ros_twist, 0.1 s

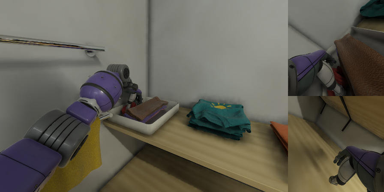R 343 -329 882, 26 0 -97, 97 0 26, 44, tips 15 17 124, 24 76 125, 7 76 125, -10 40 66. L 751 170 1174, 15 13 -98, -92 37 -10, 88, tips 15 4 124, 21 -98 126, 4 -98 125, -12 -99 122. Base. Head 10 15. Camera 164 16 1397, 95 17 -26, 17 -99 0

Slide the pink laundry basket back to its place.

right_twist: {linear: {x: 0.000, y: 0.000, z: 0.000}, angular: {x: 0.00, y: 0.00, z: 0.00}}
right_gripper: {position: 0.045}
right_thumb: {thumb_x: 0.000, thumb_y: 0.000, thumb_z: 0.000}
right_index: {index_x: 0.000, index_y: 0.000, index_z: 0.000}
right_middle: {middle_x: 0.000, middle_y: 0.000, middle_z: 0.000}
right_ring: {ring_x: 0.000, ring_y: 0.000, ring_z: 0.000}
left_twist: {linear: {x: 0.012, y: -0.003, z: 0.002}, angular: {x: 0.00, y: -0.05, z: 0.01}}
left_gripper: {position: 0.088}
left_thumb: {thumb_x: 0.000, thumb_y: 0.000, thumb_z: 0.000}
left_index: {index_x: 0.000, index_y: 0.000, index_z: 0.000}
left_middle: {middle_x: 0.000, middle_y: 0.000, middle_z: 0.000}
left_ring: {ring_x: 0.000, ring_y: 0.000, ring_z: 0.000}
cmd_vel: {linear: {x: 0.000, y: 0.000}, angular: {z: 0.00}}
head: {pan: 0.00, tilt: 0.00}
